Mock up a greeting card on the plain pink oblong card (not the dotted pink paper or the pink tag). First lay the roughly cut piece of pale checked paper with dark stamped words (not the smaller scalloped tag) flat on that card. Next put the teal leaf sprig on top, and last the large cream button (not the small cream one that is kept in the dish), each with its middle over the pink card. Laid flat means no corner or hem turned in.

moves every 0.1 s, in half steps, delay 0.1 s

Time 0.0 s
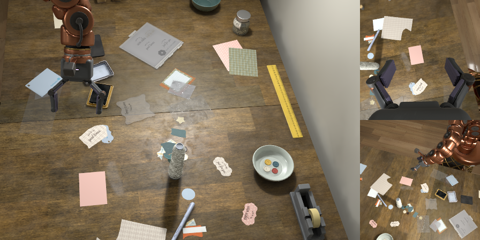C554 R455744429501576436400501500096e401671475

hold
R501506504500496500500
R502518510500490498467
R502526512500480498500
R502526512497470496500
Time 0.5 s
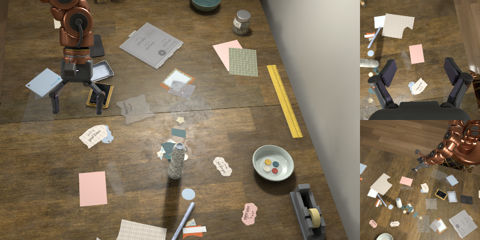C554 R455747431505576435400502495090e400671475

R504528514499464494500
R502528514499462494500
R504528514499462496500
R502528516501462496500e462504480
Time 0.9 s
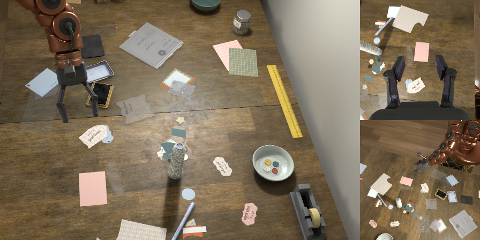C554 R456752434524574437405505469063e393671473

R504528514501460494500e462504480
R502528514499460494500e468502487
R502530516499460496500e474502490
R502528514501460496500e475506482
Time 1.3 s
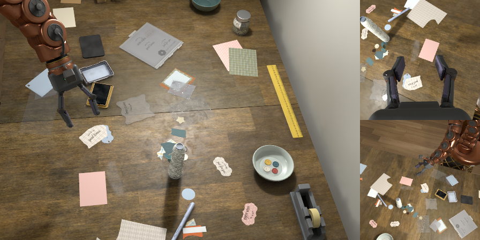C554 R457759437543571445417507444063e387672471

R500530514501460496500e469514468
R500530516501460496500e464526451
R500532516501460496500e460536437
R500532516499460496500
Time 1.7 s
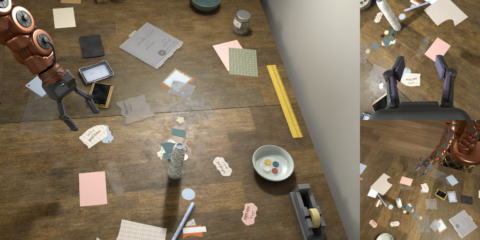C554 R457765440559570459437508423063e381675465

R502528514499460494500
R502526514499460494500
R500528514499460494500e450562429
R500528516499460494500e446570429
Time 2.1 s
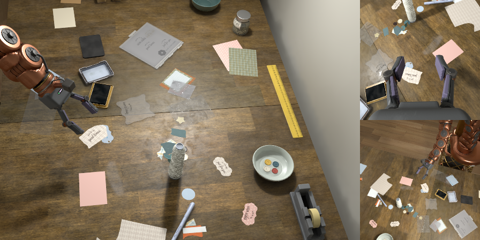C554 R457771444571567477462509408063e372685451

R500528514499462494500e454570438
R500530514497460496500e464562449
R500530514497460494500e473556456
R500528512499460494500e482544462
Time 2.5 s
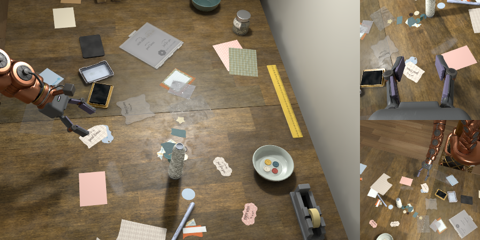C554 R457777447577564497489508401063e363699438

R498530510499460496500
R500528510499462494500
R500530512497462494500
R500530512497462494500
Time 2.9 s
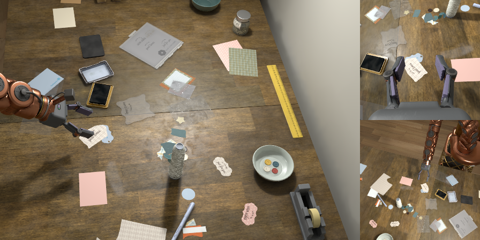C554 R457783450577561518518507402063e362706431

R500530512497460496500
R500530512499460496500
R502530510497462494500
R500530512497464494500
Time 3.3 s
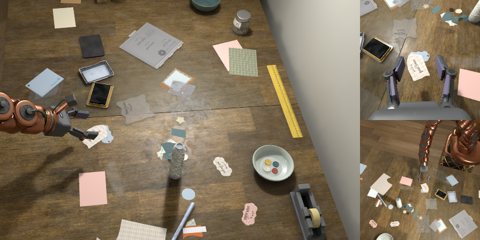C554 R457790453571559539546504411063e367711427

R500530512497464494500
R502534512499466496500
R502540512500476498500
R502542510
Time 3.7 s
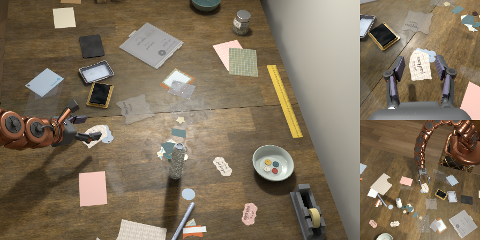C554 R457797455561557555567501426063e377716425

R500534510500498500500
R499518506
hold
Re551460490
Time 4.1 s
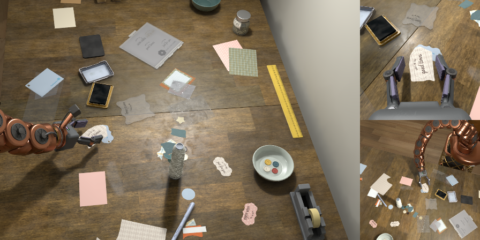C554 R457803456559557556569501427063e380721425

hold
hold
hold
hold
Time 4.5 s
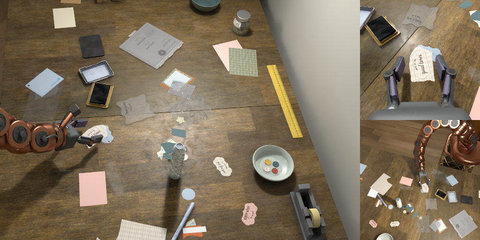C554 R457802457560557556568500427063e386716424

R500500500500498500500
R502510502
R506518501
R507518503
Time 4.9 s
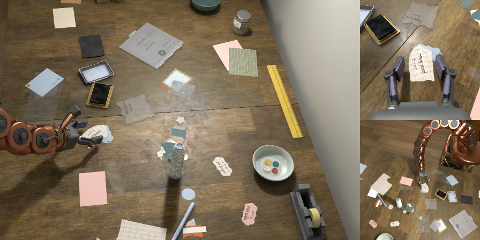C554 R457804457559557557569500428063e387717423

R504512501
R502508502
hold
R500504500
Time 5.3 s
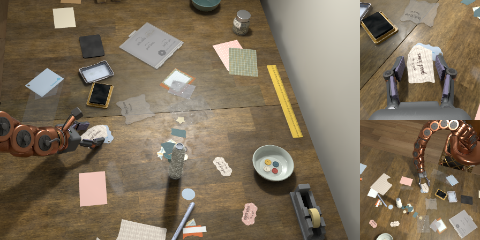C554 R458806457559557557569500428063e389719423

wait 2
R500502500
R500502500500500500491
hold
R500500500
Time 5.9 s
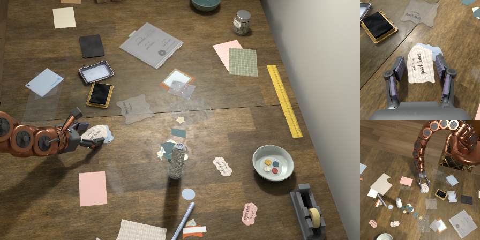C554 R458806457560557557569500428063e388719423

R500500498498500502490
hold
hold
hold
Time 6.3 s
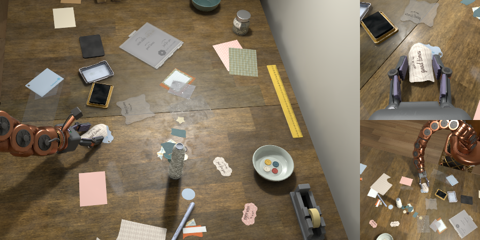C554 R458806457559557557569500428051e388719423

hold
R500498500
R500492500
R500480500
R500474500
R500482500
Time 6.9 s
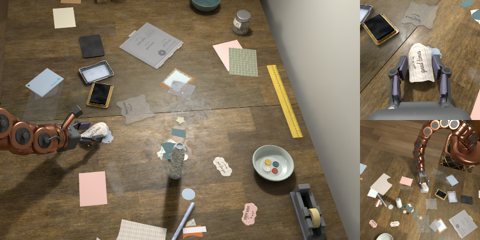C554 R458803457559558556569500428051e388717424

R500492500
hold
hold
R499492496500506500500
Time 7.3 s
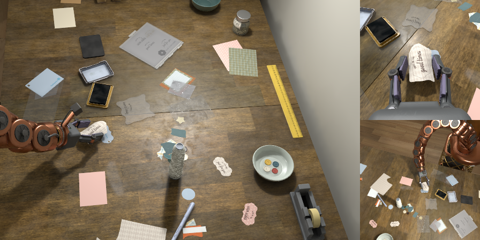C554 R458801457559558556569500428051e388715424

R501484492498512502500
R502482488495522507500
R503488481493530509500
R503490477493534509500
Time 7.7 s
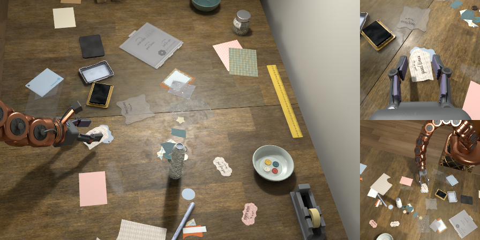C554 R458798455564561548560501420051e385711425

R503492477494536511500
R503492479496538511500
R504494475496538511500
R504496475497538509500
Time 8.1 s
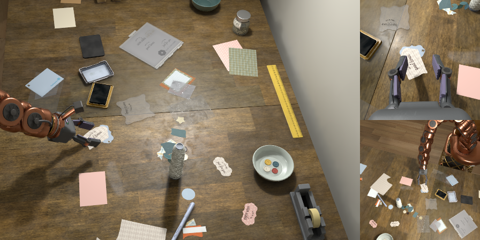C554 R459797449569567527536501407051e378708429

R504496475497538509500
R504496473497538509500
R504498475497538509500
R502500475499538506500
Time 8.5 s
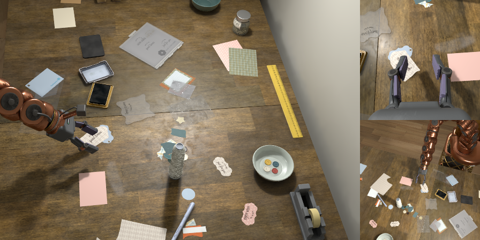C554 R460796444570571507509501400051e373710431

R502500475499538504500
R504498475498538502500
R506498475500538502500
R504498473500540502500
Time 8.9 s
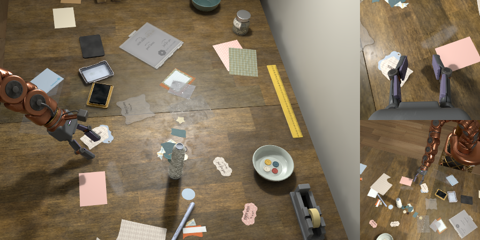C554 R460796438567573488481501402051e371714434

R504500473498540502500
R504502473498540500500e540492522
R504504473498540498500e544488525
R502502473498540498500e544490525
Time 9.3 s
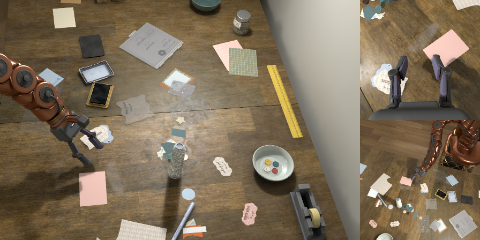C554 R461796433560574469454501411051e376713438

R502502473498540498500e553488528
R502504473496540499500e558488533
R505504477495538497500e565484538
R504502475493538497500e567486542
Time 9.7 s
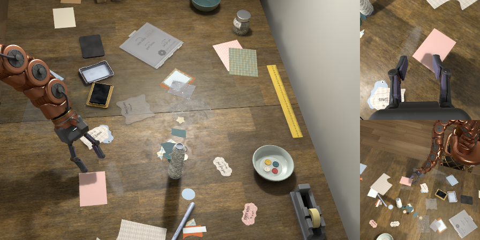C554 R461797427550572452430501428051e386710444

R505502477491538497500e572486549
R505502477491538495500e572494549
R503506477491538495500
R503508479489538496500
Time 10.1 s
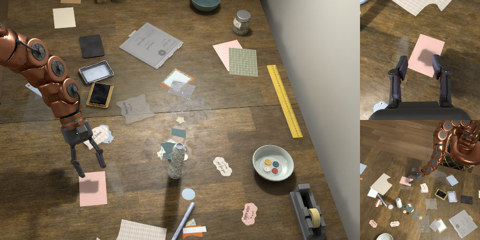C554 R462798421537568437413501450051e400708453

R503508479488538498500
R505508479488538498500e571520554
R505512483488534498500e571526556
R504518487490524498500e553528540
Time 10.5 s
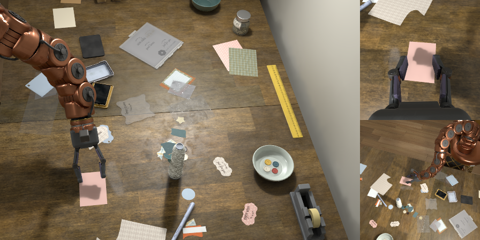C554 R462800417519563424403500475051e412712462

R503520491491514497500e535530529
R501520494496508499500e516528514
R504516497
R502512502
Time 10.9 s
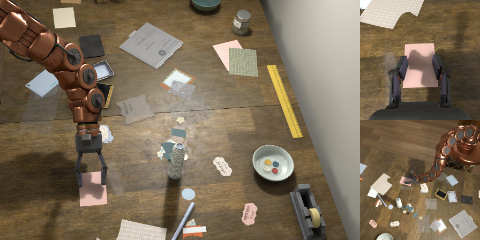C554 R462804415512559420401500485051e420718468

hold
hold
hold
R500494500500492502500
R500486502502484502500
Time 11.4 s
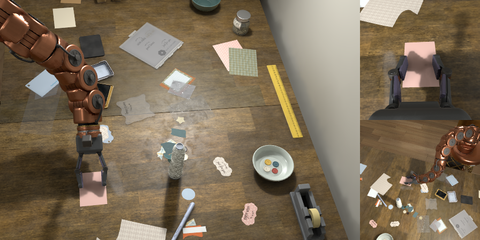C554 R463805415512559420401500485051e420719468

R499484504507476503500
R499484504507468503461
R499486504507464505500
R497490509507462505500
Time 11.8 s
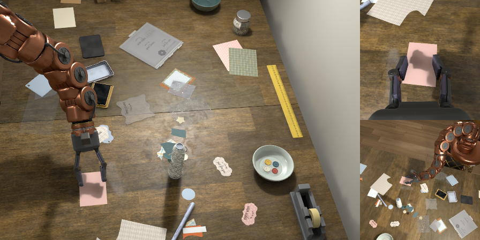C554 R462802416524561425405499469051e413714461

R498490510507460505500
R498492510507460505500
R498494512507460505500
R496494515507462505500e452480465
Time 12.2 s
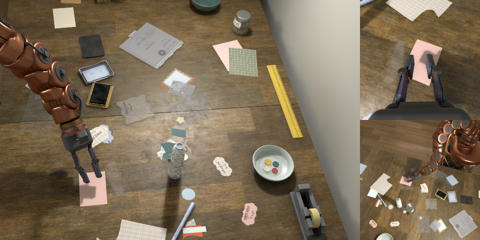C554 R462799418541565436417497444020e404708453

R496496513507462505500e452482465
R496496515505460505500e456484466
R497496517505460505500e459486468
R496496515503460506500e454492465
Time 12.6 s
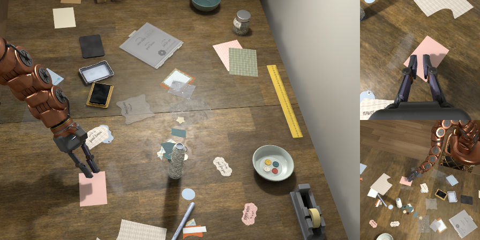C554 R461798421554569452436497423012e395704446

R496496515503460506500e438508453
R496496515503462504500e428518451
R499498516502462502500e436522455
R497500517503460504500e452514465
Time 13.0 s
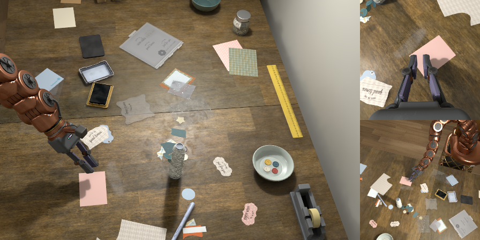C554 R460797424563571469459495409012e384705438

R497500517503460504500
R497500519502458502500
R495500517502458502500
R494498515502460502500
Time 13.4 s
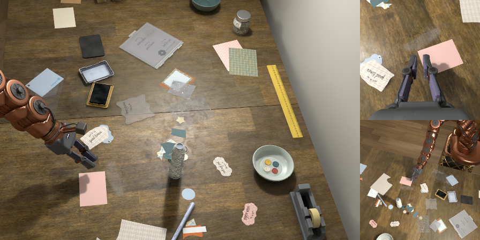C554 R460797428567573488487496401012e377706432

R497500517500460502500
R497502517500460500500
R496500515502460500500
R496498515502462500500
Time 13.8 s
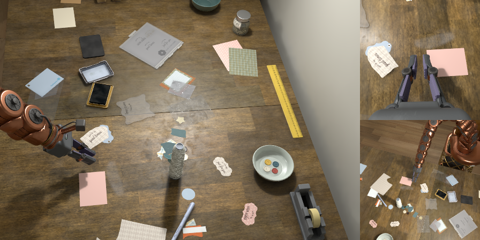C554 R459797431567574507516496401012e376706429

R497500517502462500500
R498502512502462498500
R496502513502460498500
R497502517504462499500
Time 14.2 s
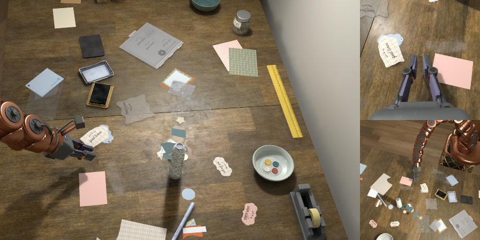C554 R458797434562573527543497410012e379706426

R498502514504462499500
R499502516504462497500
R498504514504462497500
R496506515504462497500
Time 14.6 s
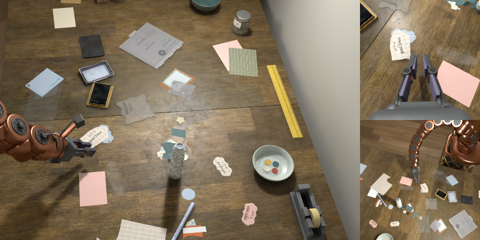C554 R457797438553572545566498425012e386708424

R498504512506462497500
R498504514506462499500
R499508516506464499500
R500508512506466499500e566508480
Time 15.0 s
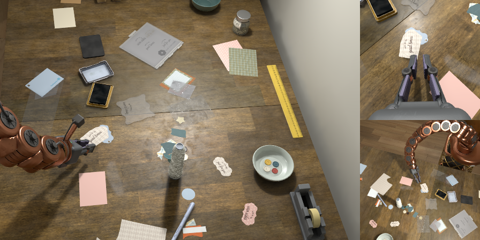C554 R456798441539569561585499447012e395712424

R499518516506476499500
R493528519506482501500
R493524517
R497510507
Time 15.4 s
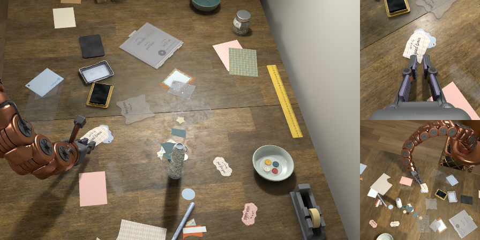C554 R456801444528567569593500463012e405715422

Re510490496
R500502500500500500500
hold
hold
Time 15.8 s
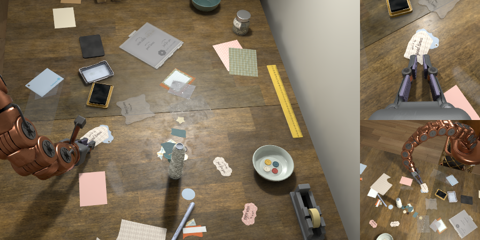C554 R456802444527567569593500463012e406715421

R503504506
R506512511
R506514511
R503512506
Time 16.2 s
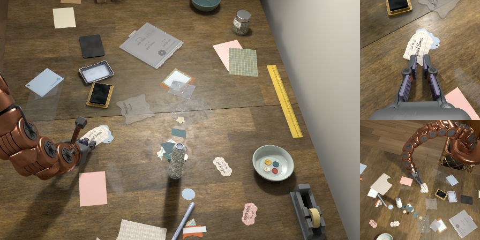C554 R457804446527567570593500464012e407716422

R500508502
R500504500
hold
R500504500
